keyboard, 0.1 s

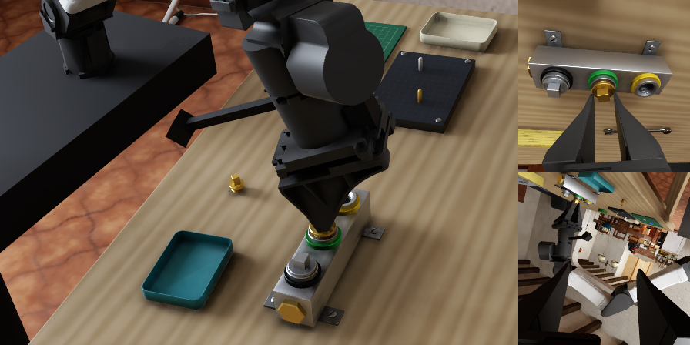R -425 438 560, 90 25 37, -42 24 87, 75. L -6 535 616, 33 94 -7, 22 -1 98, 22. Camera 606, -7 61 79, 99 12 0

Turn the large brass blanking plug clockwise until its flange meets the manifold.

L> w1 q1
